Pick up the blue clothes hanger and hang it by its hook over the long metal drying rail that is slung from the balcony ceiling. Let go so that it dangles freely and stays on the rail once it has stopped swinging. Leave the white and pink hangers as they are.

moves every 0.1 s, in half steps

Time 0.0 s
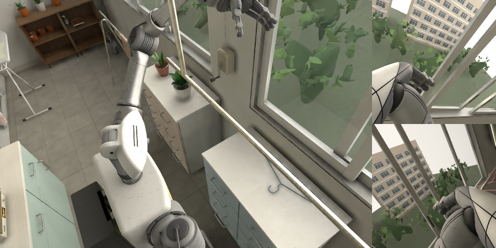C548 R539580261551547572583494444104t509490633i525612635m507613635r489613631e482643211 L543591424537549422415485450104t509510633i525388635m506387635r489387631e441620477

R496498501 L496498501
Li499500500m500502500
Li497500500m499521498r500511501
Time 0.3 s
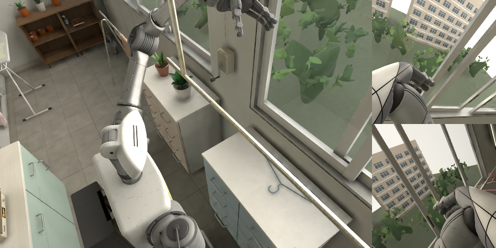C548 R539580261551547572583494444104t509490633i525612635m507613635r489613631e482643211 L543591424537549422415485450104t509510633i524387635m506389635r489387631e441620477

Li494500500m499547484r499545493
Li493500500m500559458r499564468
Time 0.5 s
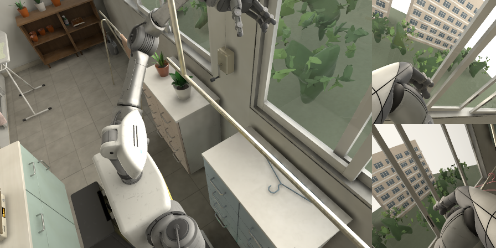C548 R539580261551547572583494444104t509490633i525612635m507613635r489613631e482643211 L543591424537549421415485450089t509510633i521388635m506422627r488416630e441620477

Lm501543454r500555443
Li497500500m501519466r501526448
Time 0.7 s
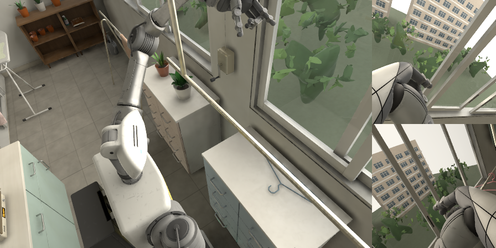C548 R539580261551547572583494444104t509490633i525612635m507613635r489613631e482643211 L543591424537549421415485450074t509510633i517389635m506451592r488456589e441620477

Lr501505472
Lm500501493r501500492
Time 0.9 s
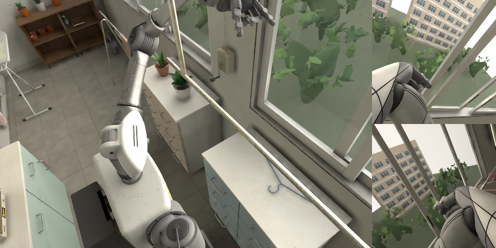C548 R539580261551547572583494444104t509490633i525612635m507613635r489613631e482643211 L543591424537549421415485450073t509510633i516388634m506453585r489457573e441620477

Lt500498501i499503501m500500495r501500498
L492502513498500500500t501494501i500507501
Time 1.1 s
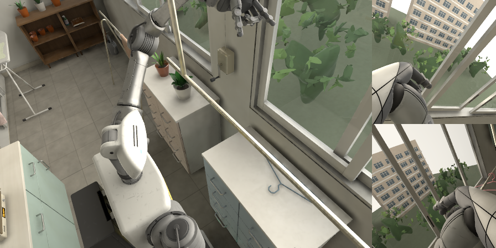C548 R539580261551547572583494444104t509490633i525612635m507613635r489613631e482643211 L543591424537549421415485450072t509509633i516389635m506453581r489457572e441620477

L486504532496498499500t501491501i500510501
L479508557494496497500t501490500i500510500
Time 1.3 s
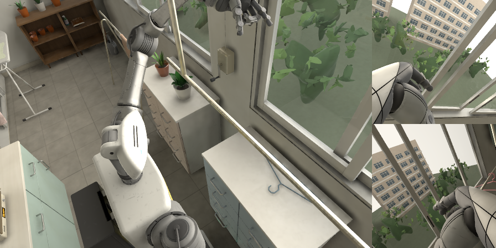C548 R540581261551547572583494445104t509490633i525612635m507613635r489613631e482643211 L542592428538548421415485450063t510504634i516397636m506453581r490457572e440622478

L472512574494496497500i500510500
L465520589492496499500i500510497
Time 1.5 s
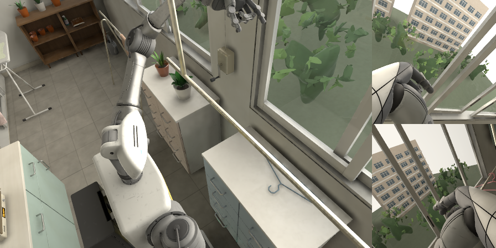C548 R539580261551547572583494445104t509490633i525612635m507613635r489613631e482643211 L540594436540546421416485449053t511498635i516403635m506453581r490457572e436625481

L458524596492494497500t500498498i500511493
L454530597492494497500t501495500i500510490
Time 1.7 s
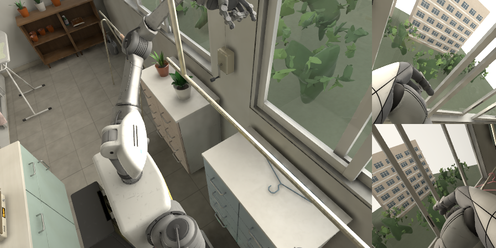C548 R539580261551547572583494445104t509490633i525612635m507613635r489613631e482643211 L536596446543543420417484447048t511497634i516411631m506453581r490457572e431629485

L450534597492496497500t502491497i500510491e434544529
L453544593494498497500t503489493i501510495
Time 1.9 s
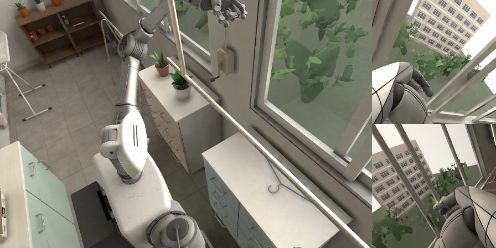C548 R539580261551547572583494445104t509490633i525612635m507613635r489613631e482643211 L531600456544540420417484446039t512491633i516418625m506453581r490457572e424634488

L457556590497500495500t503489490i501510498
L465570581498504498500t502490491i501510499
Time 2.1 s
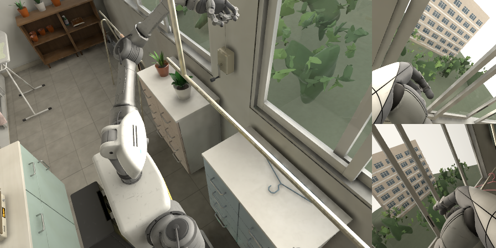C548 R539580261551547572583494445104t509490633i525612635m507613635r489613631e482643211 L527606465545539419417485447029t514484626i517424624m506453581r490457572e418639490

L473580572498506500500t502490495i501505500
L481592560502508502500t502492498i501505500
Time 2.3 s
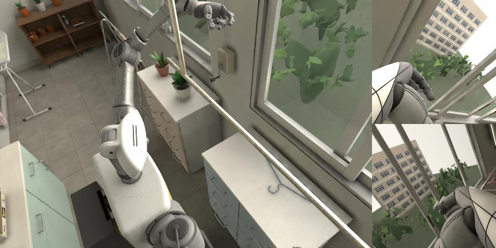C548 R539580262551547572583494445104t509490633i525612635m507613635r489613631e482643211 L524615473543538418416484448021t515478623i518427624m506453580r490457572e413644492

L487600548506510503500t501494499
L490604535509510504500t501495500i500503500e476538510
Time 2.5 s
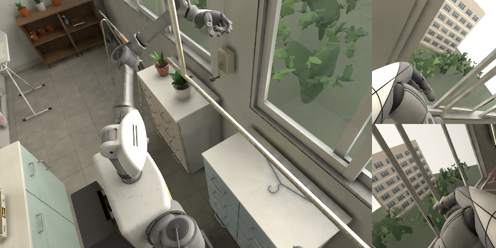C548 R539580262551547572583494445104t509490633i525612635m507613635r489613631e482643211 L523626478539541418414484451017t516475622i518429624m506453580r490457572e410649494

L494604523511510506500t501498500e481530507
L497606514513510508500t501496500e487528506
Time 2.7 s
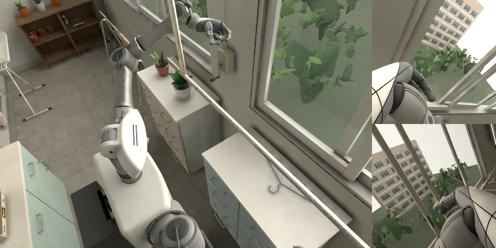C548 R539580262551547572583494445104t509490633i525612635m507613635r489613631e482643211 L523637480536545418413485454015t516473622i518430624m506453580r490457572e408652494

L501608506515510509500t500498500e495528505
L504610501517510509500t500496499i500505498m500500499r500500499e499528506
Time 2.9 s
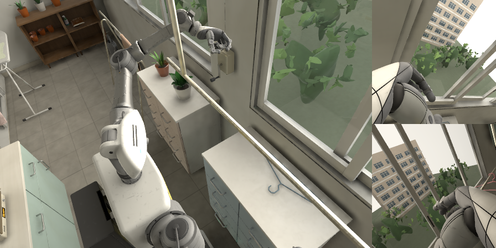C548 R539580262551547572583494444104t509490633i525612635m507613635r489613631e482643211 L523649480531550420412484456013t516471622i518430624m506453580r490457572e407655495

L507610495519510509500t500499500i500501500m500499500r499500500e503522505
L510608490521510510500t500498500i500502499
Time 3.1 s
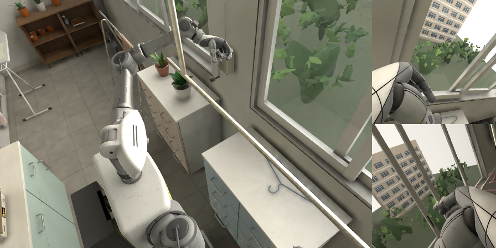C548 R539580262551547572583494445104t509490633i525612635m507613635r489613631e482643211 L524661480527556422411484458011t516470622i518432623m506453580r489457571e407658496

L513608484521512508500t500494499i501505498m500500498r500499498
L518604477521512508500t500498500i500499500m500500501r500499500
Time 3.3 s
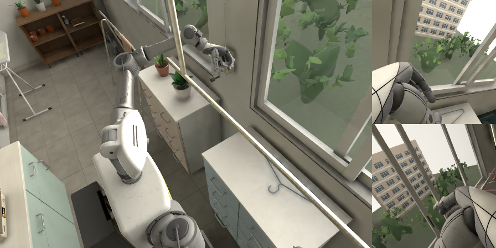C548 R539580262551547572583494444104t509490633i525612635m507613635r489613631e482643211 L525672479522563425409485461007t517467622i519434622m506453579r489456570e408660496

L523604474523510506500m500500501
L528600467523510506500r500500501
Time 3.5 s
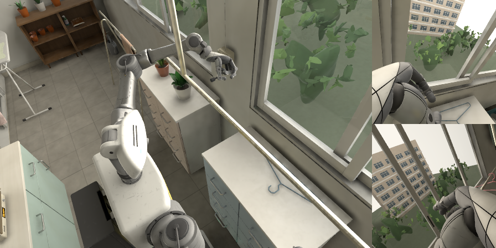C548 R539580262551547572583494444104t509490633i525612635m507613635r489613631e482643211 L528683476518569430408486463009t517467622i518431623m507453580r489456571e410663497

L535596462524512504500
L545590455522512502500e552520503
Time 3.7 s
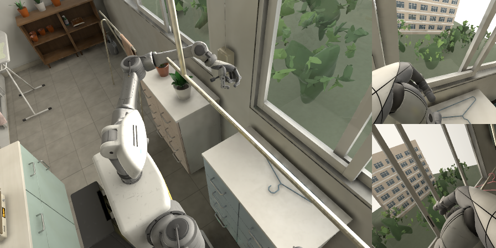C548 R539580262551547572583494444104t509490633i525612635m507613635r489613631e482643211 L532694472513575435407487466009t517468622i518431623m507453580r489456571e414666497

L552584450522512502500e561516501
L557578445520510500500
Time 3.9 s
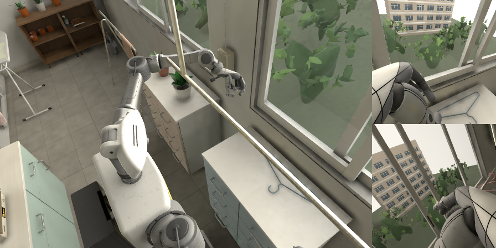C548 R539580262551547572583494444104t509490633i525612635m507613635r489613631e482643211 L538703467510579440405489469009t517468622i518430623m507453580r489456571e421668497

L562572440519510497500
L568562437517508495500
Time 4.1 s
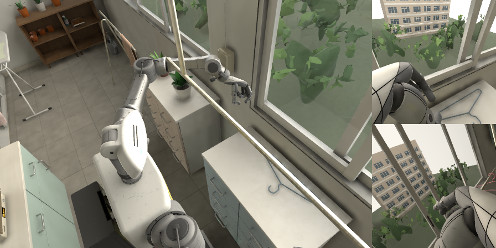C548 R539580262551547572583494444104t509490633i525612635m507613635r489613631e482643211 L544710461509583445404492472009t517468622i518430623m507453580r489456571e428670497

L572554438515508495500
L577546437511506494500
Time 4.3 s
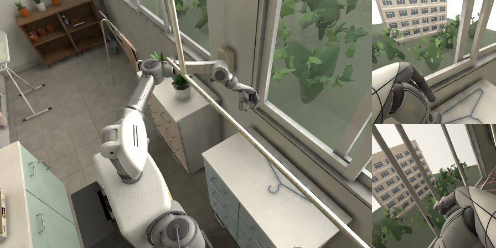C548 R539580261551547572583494444104t509490633i525612635m507613635r489613631e482643211 L552716455508585449403494475009t517468622i518430623m507453580r489456571e437673496

L581540433509506494500e594514474
L584532432509504496500
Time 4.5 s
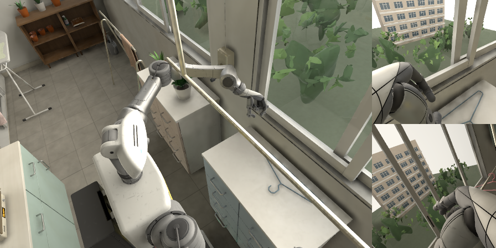C548 R539580262551547572583494444104t509490633i525612635m507613635r489613631e482643211 L561720448509587451403497477009t517468622i518430623m507453580r489456571e446674493

L584522430509502496500
L580510431509500497500
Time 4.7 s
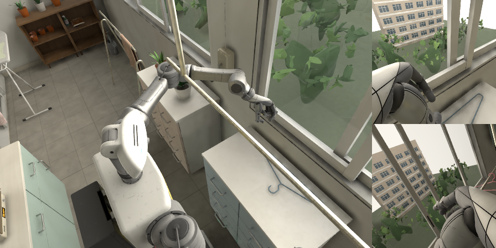C548 R539580261551547572583494444104t509490633i525612635m507613635r489613631e482643211 L570723441509588453402498478009t517468622i518430623m507453580r489456571e456675489

L575498434511498498500
R494498499 L563492444510498500500
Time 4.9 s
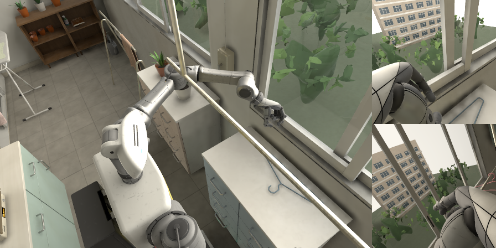C548 R540581261551547572583494444104t509490633i525612635m507613635r489613631e482643211 L578723435509590457402499478009t517468622i518430623m507453580r489456571e465674485

L551488454510496500500
L532488471
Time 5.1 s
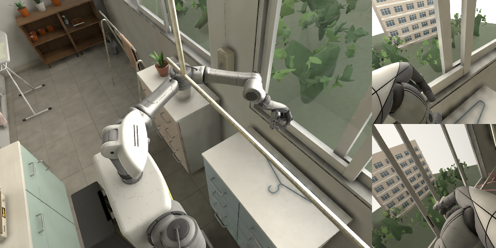C548 R540581261551547572583494444104t509490633i525612635m507613635r489613631e482643211 L583722430509591460403499477009t517468622i518430623m507453580r489456571e472672480

L510492488
L498496500
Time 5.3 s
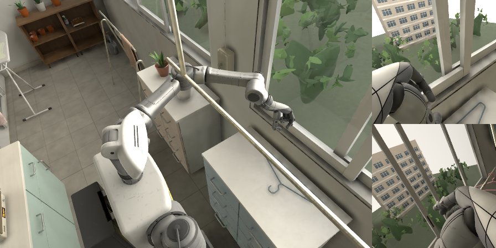C548 R540581261551547572583494444104t509490633i525612635m507613635r489613631e482643211 L584722429509591460403500476009t517468622i518430623m507453580r489456571e474671479

hold
hold
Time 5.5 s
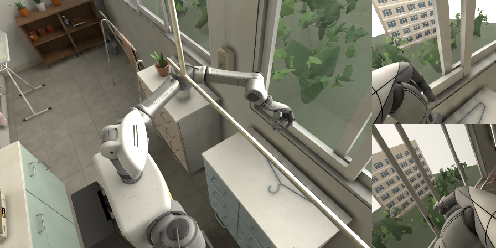C548 R539580261551547572583494444104t509490633i525612635m507613635r489613631e482643211 L583722430510591460403500476009t517468622i518430623m507453580r489456571e474671479

hold
hold
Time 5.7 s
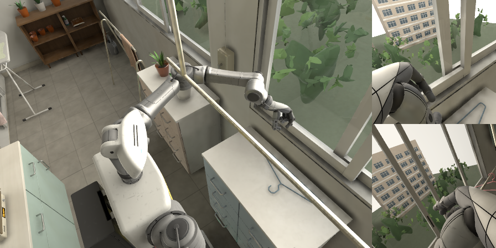C548 R539580261551547572583494444104t509490633i525612635m507613635r489613631e482643211 L584722430510591460403500476009t517468622i518430623m507453580r489456571e474671479

L496498501
hold
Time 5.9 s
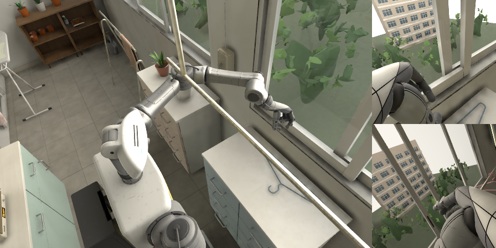C548 R540581261551547572583494444104t509490633i525612635m507613635r489613631e482643211 L584722429510591460403500476009t517468622i518430623m507453580r489456571e474671479

hold
hold
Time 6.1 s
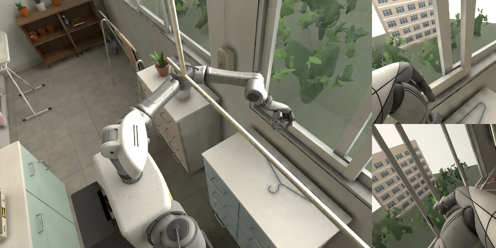C548 R539580261551547572583494444104t509490633i525612635m507613635r489613631e482643211 L583722430510591460403500476009t517468622i518430623m507453580r489456571e474671479

hold
L496498499
R496504501e502506500 L496502499e502500498
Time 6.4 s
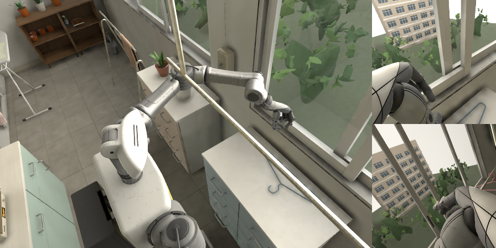C548 R539580261551547572583494444104t509490633i525612635m507613635r489613631e482643211 L583722430510591460403500476009t517468622i518430623m507453580r489456571e474671479

R496512501e502514500 L496512501e502510498
R494522501e504524501 L496522501e502524498
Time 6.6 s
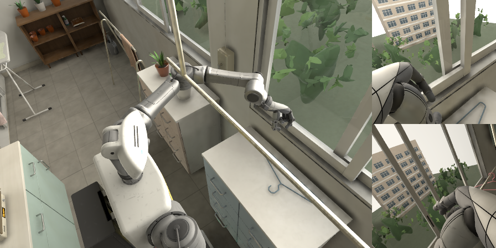C548 R539582261551547572583494445104t509490633i525612635m507613635r489613631e482644211 L583723430509591460403500476009t517468622i518430623m507453580r489456571e474671479

R496532501e504534501 L498532502e502536498
R496540501e502542500 L498540500e502544498
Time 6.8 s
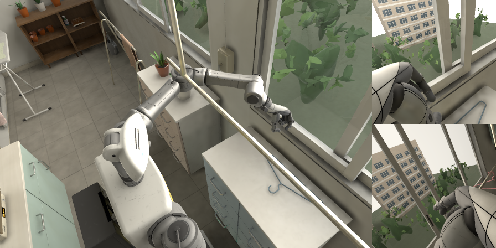C548 R539585261551547572583494444104t509490633i525612635m507613635r489613631e482648211 L583726430510591460403500476009t517468622i518430623m507453580r489456571e474674479

R496548501e500550498 L498548500e502550498
R496550501e498550498 L496550499e502550498
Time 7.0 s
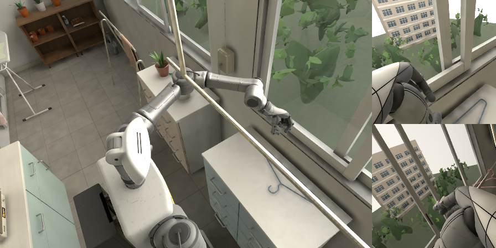C548 R539590261551547572583494444104t509490633i525612635m507613635r489613631e482653211 L583731430510591460403500476009t517468622i518430623m507453580r489456571e474679479

R496546501e500546498 L496546501e502548498
R494540501e502542500 L496540501e502544498
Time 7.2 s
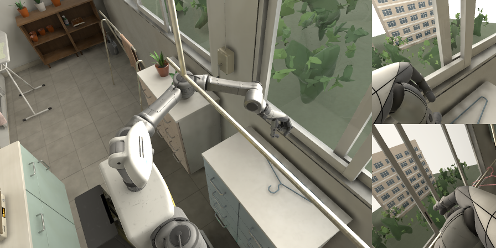C548 R540596261551547572583494444104t509490633i525612635m507613635r489613631e481658211 L583737430510591460403500476009t517468622i518430623m507453580r489456571e474684479

R494540501e504542501 L496540501e502544498
R496542501e502544500 L496542501e502546498
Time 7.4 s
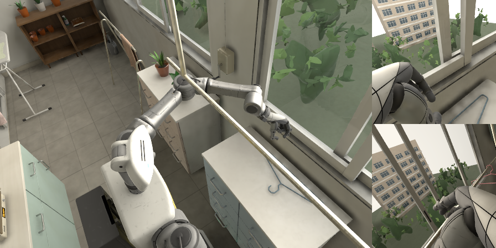C548 R539600261551547572583494444104t509490633i525612635m507613635r489613631e481662211 L583741430510591460403500476009t517468622i518430623m507453580r489456571e474688479

R496540501e502540500 L498540502e502546498
R496538501e502538500 L498538502e502544498
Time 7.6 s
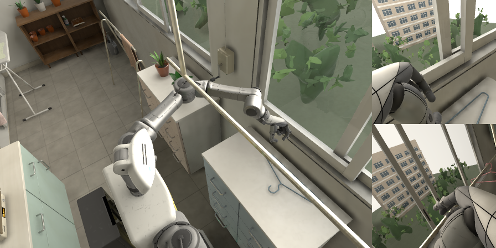C548 R539605261551547572583494444104t509490633i525612635m507613635r489613631e481667211 L583746430510591460403500476009t517468622i518430623m507453580r489456571e474693479

R496536501e502538500 L496536499e502542498
R496536501e502538500 L496536499e502542498
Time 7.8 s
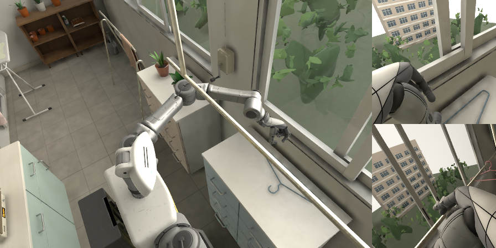C548 R539608261551547572583494444104t509490633i525612635m507613635r489613631e481671211 L583750430510591460403500476009t517468622i518430623m507453580r489456571e474697479

R494536501e502538500 L496536501e502540498
R496538501e502540500 L498538502e502540498
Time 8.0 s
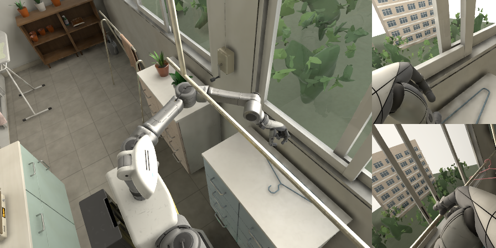C548 R539612261551547572583494444104t509490633i525612635m507613635r489613631e481675211 L583754430510591460403500476009t517468622i518430623m507453580r489456571e474701479

R496538501e504540501 L498538502e502542498
R496538501e504540501 L498538500e502544498
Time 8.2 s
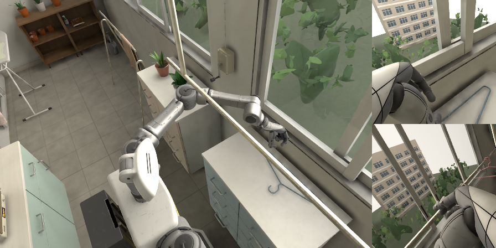C548 R539617261551547572583494444104t509490633i525612635m507613635r489613631e481679211 L583758430510591460403500476009t517468622i518430623m507453580r489456571e474705479

R496540501e502540500 L496540499e502544498
R496538501e502540500 L496538499e502544498
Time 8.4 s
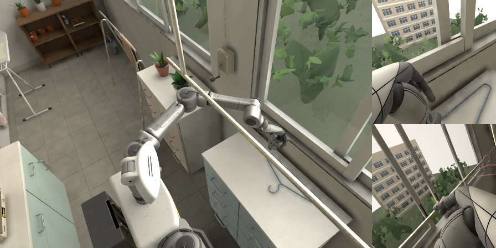C548 R539621261551547572583494444104t509490633i525612635m507613635r489613631e481683211 L583762430510591460403500476009t517468622i518430623m507453580r489456571e474709479

R496538501e502540500 L496538501e502542498
R496538501e502540500 L498538502e502542498
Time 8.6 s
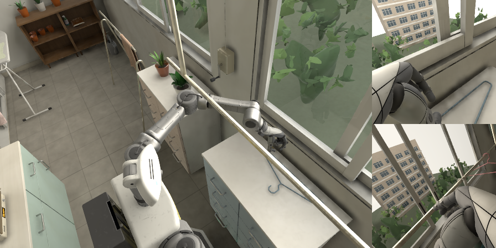C548 R539625261551547572583494444104t509490633i525612635m507613635r489613631e481687211 L583766430510591460403500476009t517468622i518430623m507453580r489456571e474714479

R496540501e502542500 L498540502e502544498
R496540501e502542500 L498540500e502546498
